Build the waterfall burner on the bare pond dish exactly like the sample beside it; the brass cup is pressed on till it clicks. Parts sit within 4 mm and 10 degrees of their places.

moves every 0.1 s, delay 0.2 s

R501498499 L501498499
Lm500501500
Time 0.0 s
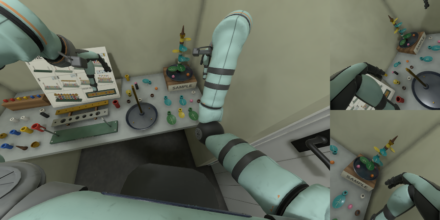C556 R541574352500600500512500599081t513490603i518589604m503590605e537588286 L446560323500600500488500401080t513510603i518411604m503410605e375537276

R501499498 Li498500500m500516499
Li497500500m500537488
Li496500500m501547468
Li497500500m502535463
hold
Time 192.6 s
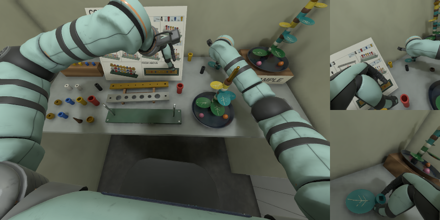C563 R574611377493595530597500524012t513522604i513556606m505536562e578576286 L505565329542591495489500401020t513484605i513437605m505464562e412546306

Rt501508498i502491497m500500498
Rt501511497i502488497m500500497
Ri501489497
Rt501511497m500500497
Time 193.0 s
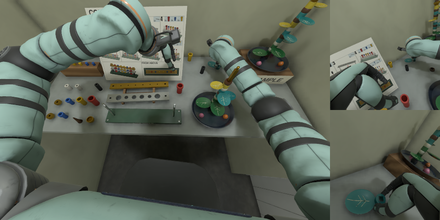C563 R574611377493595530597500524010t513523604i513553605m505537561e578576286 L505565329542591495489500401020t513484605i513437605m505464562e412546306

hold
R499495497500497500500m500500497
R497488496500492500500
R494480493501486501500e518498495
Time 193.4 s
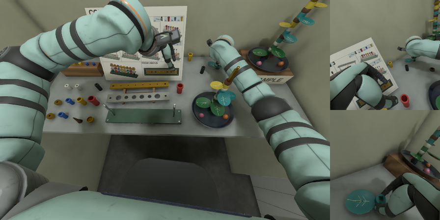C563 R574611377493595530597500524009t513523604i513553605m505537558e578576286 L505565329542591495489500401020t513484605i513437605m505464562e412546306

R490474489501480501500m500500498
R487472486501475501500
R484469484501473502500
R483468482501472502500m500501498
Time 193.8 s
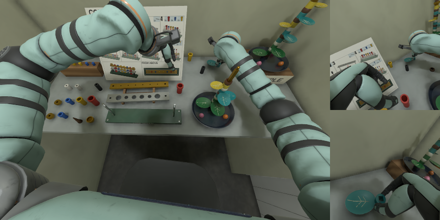C563 R570602373485595528588500548009t513523604i513553605m505537555e589577282 L505564329542591495489500401020t513484605i513437605m505464562e412546306

R481467481501471501500
R480467479500471501500
R479465478500471501500
R478464477500471501500
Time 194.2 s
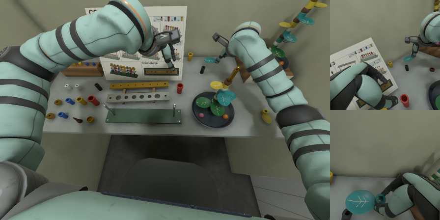C563 R563591367475594522565500576010t513523604i513553605m505538553e596576279 L505564329542591495489500401020t513484605i513437605m505464562e412546306

R478464476500471501500
R478465474500471501500
R479465473500471500500
R480465472500471500500
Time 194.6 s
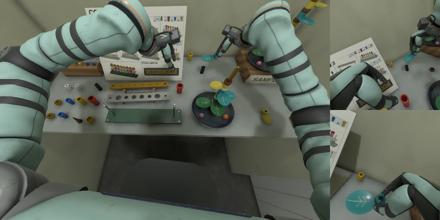C563 R552574355467594508521499598010t513523604i513553605m505538553e602570277 L505565329542591495489500401020t513484605i513437605m505464562e412546306

R482467470499471500500
R485470469499471500500
R489473468500471500500
R492475468500471499500
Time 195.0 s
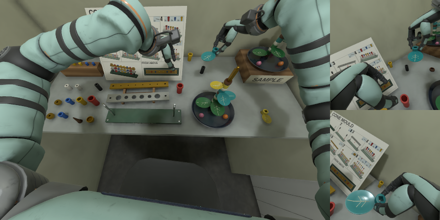C563 R544561342468594494478499598010t513523604i513553605m505538553e604562278 L505565329542591495489500401020t513484605i513437605m505464562e412546306

R496479468500471499500e501490502
R501483469499472500500e502494500
R505488470499473500500e503495499
R508492474499477500500
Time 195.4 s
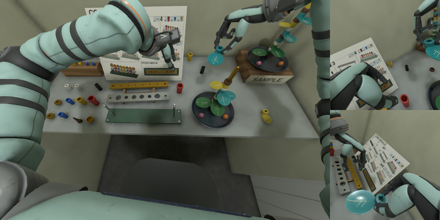C563 R542552328475595482439499579010t513523604i513553605m505538553e606558278 L505565329542591495489500401020t513484605i513437605m505464562e412546306

R511496479499483500500
R509497486499489500500
hold
hold
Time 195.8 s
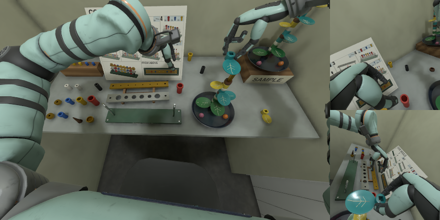C563 R546550318482595475418499558010t513523604i513553605m505538553e609557275 L505564329542591495489500401020t513484605i513437605m505464562e412546306

hold
hold
R506500495t500511497
R512502492499501501500
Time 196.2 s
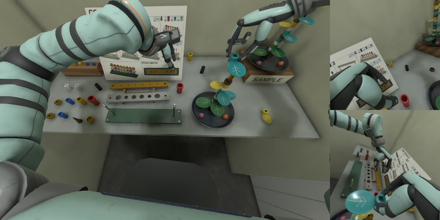C563 R546550317482595474417500556010t513523604i513553605m505538553e609556275 L505564329542591495489500401020t513484605i513437605m505464562e412546306

R512502491
R510501493499501501500
R505501496
R501503498499500500500
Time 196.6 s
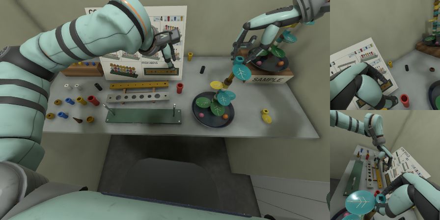C563 R550551315481595473418499557010t512523604i513553605m505538553e612557272 L505564329542591495489500401020t513484605i513437605m505464562e412546306

R499505499
R499507499
R499508499e496510501
R500507499
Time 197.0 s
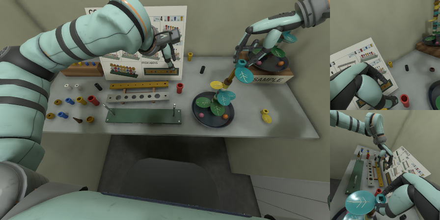C563 R551553314480594472418500557010t512523604i513553605m505538553e614560270 L505564329542591495489500401020t513484605i513437605m505464562e412546306

hold
hold
hold
R500511499
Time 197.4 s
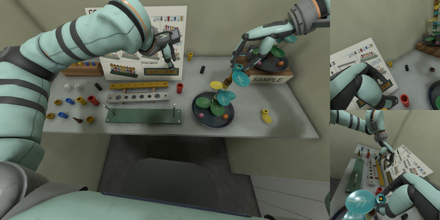C563 R551556314480594472418500557010t512523604i513553605m505538553e613562270 L505564329542591495489500401020t513484605i513437605m505464562e412546306

R499522499
R500523499
R500518499
R499509499
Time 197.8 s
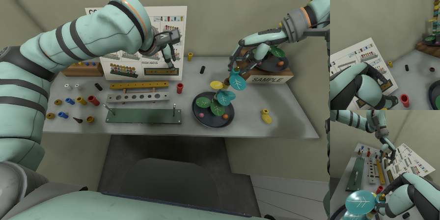C563 R551562314480594472418500557010t512523604i513553605m505538553e613568268 L505564329542591495489500401020t513484605i513437605m505464562e412546306

hold
R500499499
Re496504502
hold
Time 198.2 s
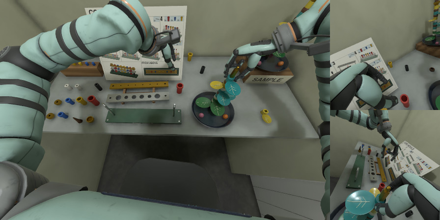C563 R551566314480594472418500557010t512523604i513553605m505538553e613570267 L505564329542591495489500401020t513484605i513437605m505464562e412546306

hold
Rt501508498i502491498
Rt500503499i500497499
Rt500499500i500501500
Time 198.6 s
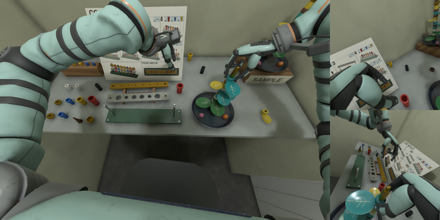C563 R551567314480594472418500557010t512523604i513554605m505538553e612571267 L505565329542591495489500401020t513484605i513437605m505464562e412546306

Rt500499500
Rt500498500i500502500
Rt500498500i500502500
Rt500494500i500507500m500500501
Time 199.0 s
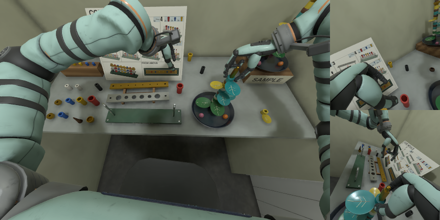C563 R551567315480594472418500557012t512522604i513555606m505538553e612571267 L505565329542591495489500401020t513484605i513437605m505464562e412546306

Rm500501503
Rm500500505
Rt500499500m500500505
Rm500500504
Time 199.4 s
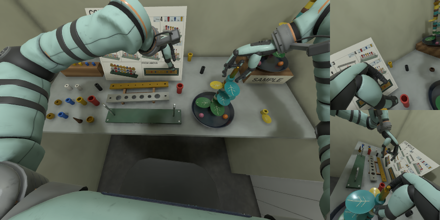C563 R552567314480594472418500557021t512517604i513562606m505538555e612571267 L505565329542591495489500401020t513484605i513437605m505464562e412546306

Rm500499504
R500497500m500500502
R503492505m500500501
R507487510501501500500m500500501
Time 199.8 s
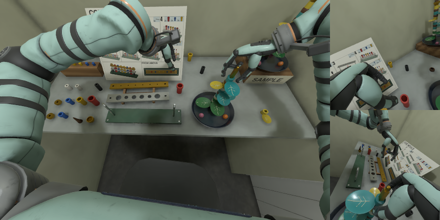C563 R552567314480594472418500557021t512516604i513563606m505538560e612571267 L505565329542591495489500401020t513484605i513437605m505464562e412546306

R513490514501502499500
R518498516501502499500
R522509520501503499500m500499501
R525521524501504499500
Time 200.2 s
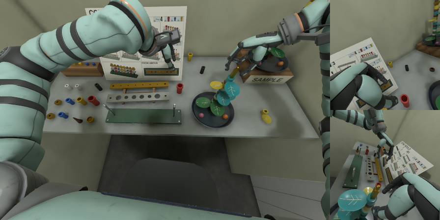C563 R555563319480594473419500558021t512516604i513563606m505537561e612567269 L505565329542591495489500401020t513484605i513437605m505464562e412546306

R525530528501504499500e489518504
R524535530501505499500e484520507
R522539530501506499500
R520539529501506498500
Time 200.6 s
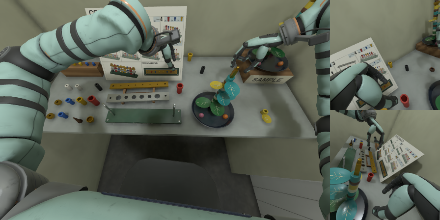C563 R567574332479594475422500563021t512516604i513563606m505536562e608572270 L505564329542591495489500401020t513484605i513437605m505464562e412546306

R517539524501507498500
R514537519502507499500
R508531511502505499500
R503523505501503499500
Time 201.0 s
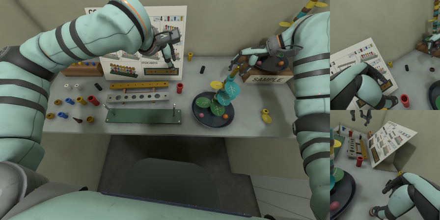C563 R576591344477595477429500570021t512516604i513563606m505536562e602579272 L505564329542591495489500401020t513484605i513437605m505464562e412546306

R500511501
hold
hold
hold
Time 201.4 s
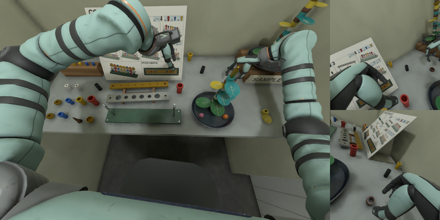C563 R577600346477595479431500573021t512516604i513563606m505536562e601581271 L505564329542591495489500401020t513484605i513437605m505464562e412546306

R495506499
R491514499
R489518499500501499500e488513499
R489519498
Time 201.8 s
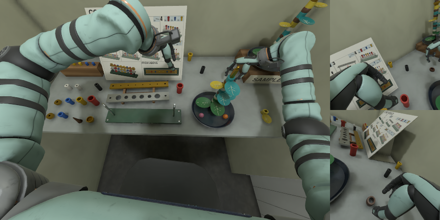C563 R576602346477595479431500573021t512516604i513563606m505536562e600583271 L505564329542591495489500401020t513484605i513437605m505464562e412546306

R493516498
R497512498
R499506498
R499501499
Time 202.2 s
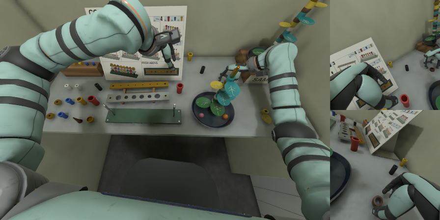C563 R573610346478595479432500573021t512516604i513563606m505536562e597587270 L505564329542591495489500401020t513484605i513437605m505464562e412546306

hold
hold
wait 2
Rt501505500i500493499
hold
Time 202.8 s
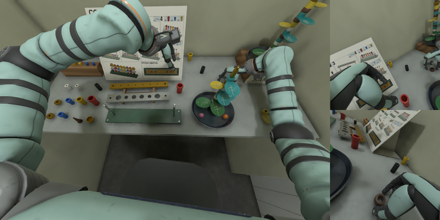C563 R572612346478595479432500573021t512516604i513563606m505536562e596588269 L505564329542591495489500401020t513484605i513437605m505464562e412546306

Rt500504500i500494500
Rt500504500i500496500
Ri500496500
Rt500499500i500499500
Rt500503499i500495499m500500499
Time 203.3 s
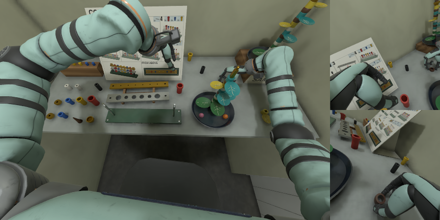C563 R572612346478595479432500573013t513521604i513556605m505536562e596588269 L505564329542591495489500401020t513484605i513437605m505464562e412546306

Rt500508498i501491497m500500497
Rt501509498
Rt501510498i502491498m500500497
R499493498i501492498m500500497
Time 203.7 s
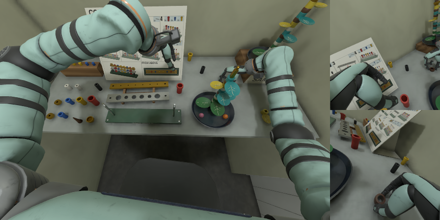C563 R573612346478595479432500573011t513521604i513554605m505536560e596588269 L505564329542591495489500401020t513484605i513437605m505464562e412546306

R498483498
R495470496m500500497
R491458492500499500500
R488450487
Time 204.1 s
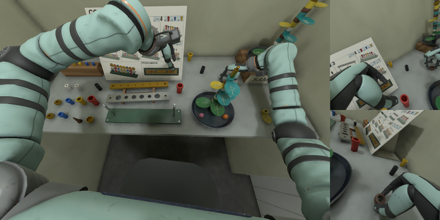C563 R571605345478595479432500573011t513522604i513554605m505536557e598586270 L505564329542591495489500401020t513484605i513437605m505464562e412546306

R486446483m500500498e512481504
R484444480500500500500e512479504
R484445479e513475504
R484445477500501501500m500501499e514472504
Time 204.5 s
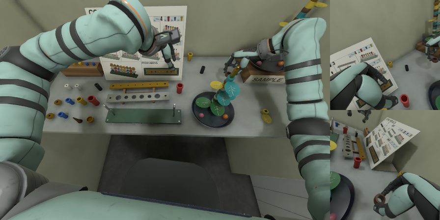C563 R566583339479596480432500573011t513522604i513554605m506536554e604578271 L505564329542591495489500401020t513484605i513437605m505464562e412546306

R484446475500502501500e513471503
R483450473e511471502
R483456471499499501500e510472501
R484467472e508479500
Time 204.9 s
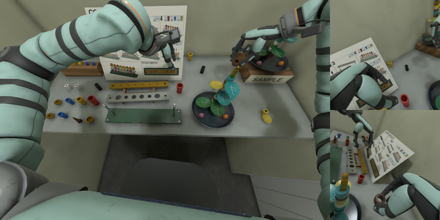C563 R560563330478596481433500574011t513522604i513554605m506537553e609569271 L505564329542591495489500401020t513484605i513437605m505464562e412546306

R487480476499499501500e505488499
R491489483499499501500
hold
R499498497
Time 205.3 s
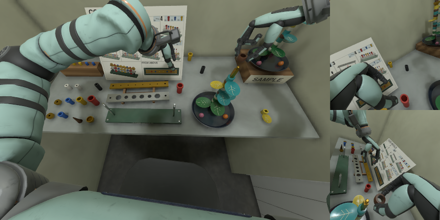C563 R553551318478595480432500573011t513522604i513554605m506537553e614559270 L505564329542591495489500401020t513484605i513437605m505464562e412546306

hold
hold
R497501492
R494503487
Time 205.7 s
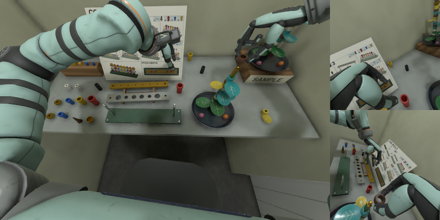C563 R553551318478595479432500573011t513522604i513554605m506537553e614559270 L505564329542591495489500401020t513484605i513437605m505464562e412546306

R496504490
R498503496
R499505499
R499507499
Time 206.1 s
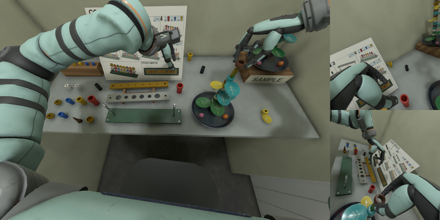C563 R551553315478595479432500573011t513522604i513554605m506537553e615560268 L505564329542591495489500401020t513484605i513437605m505464562e412546306

R500507499
R500507499
hold
R499500499
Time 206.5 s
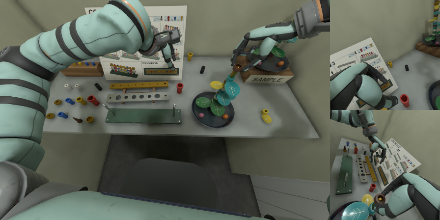C563 R551557315478595479432500573011t513522604i513554605m506537553e615563267 L505564329542591495489500401020t513484605i513437605m505464562e412546306

hold
hold
R499505499
R499512499e496515498
R499513499
